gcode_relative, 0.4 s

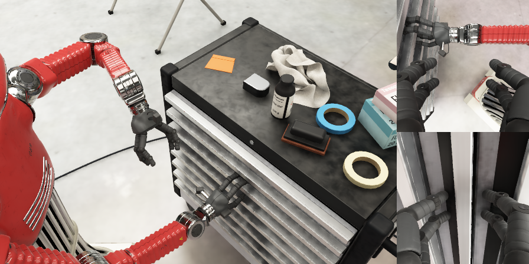R 701 153 739, 74 67 -7, 5 4 100, 50, tips 18 -29 146, 18 37 147, -18 38 147, -18 -29 146. L 444 159 914, 38 -49 -78, -74 -67 6, 79, tips 18 48 147, 18 -48 147, -18 -48 147, -18 48 147. Camera 568 -595 1877, -1 66 -75, 100 -1 -2

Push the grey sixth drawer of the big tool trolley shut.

T1 G91 G1 X-49.7 Y-44.1 Z2.2 A-1.1 B1.2 C-0.1 S70.3
T1 M100 (thumb) 0.0 -13.5 0.0
T1 M100 (index) 0.0 7.6 -0.2
T1 M100 (middle) 0.0 5.8 -0.2
T1 M100 (ring) 0.0 -13.2 0.0
T2 G91 G1 X0.0 Y0.0 Z0.0 A0.0 B0.0 C0.0 S79.9
